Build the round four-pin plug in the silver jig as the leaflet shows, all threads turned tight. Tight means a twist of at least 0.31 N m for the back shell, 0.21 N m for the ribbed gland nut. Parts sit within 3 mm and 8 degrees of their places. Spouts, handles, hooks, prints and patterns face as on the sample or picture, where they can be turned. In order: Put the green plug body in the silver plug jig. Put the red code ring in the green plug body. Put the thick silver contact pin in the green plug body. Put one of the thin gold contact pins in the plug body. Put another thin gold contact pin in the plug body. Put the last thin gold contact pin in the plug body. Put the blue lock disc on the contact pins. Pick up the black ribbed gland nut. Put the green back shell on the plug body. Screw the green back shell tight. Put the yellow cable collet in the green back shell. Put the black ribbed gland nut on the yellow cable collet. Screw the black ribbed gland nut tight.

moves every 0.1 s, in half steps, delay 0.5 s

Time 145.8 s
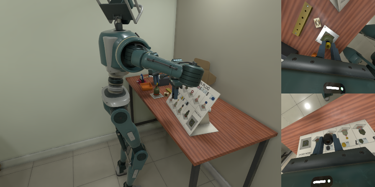C527 R546633485500600500482500598030e548567411 L525646563511598487426499433018e485580637

L501502502500498500500
L501506502500496500500
L500510500
L500512500
L500512500
L498512501
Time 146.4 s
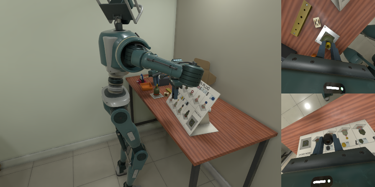C527 R546633485500600500482500598030e548567411 L525647563511598487426499432018e485580637

L498512501
L500508500
hold
hold
